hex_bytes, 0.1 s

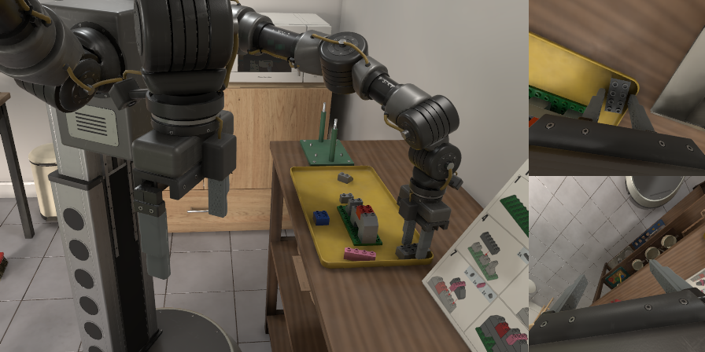R -66 281 411, 0 100 0, 38 0 92, 110. L 336 572 812, 0 100 0, 30 0 -95, 42. Base. Camera 603, 2 46 89, 100 -4 0

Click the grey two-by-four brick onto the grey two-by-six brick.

8008008008008008000008017FF80C800800800FC6800800800
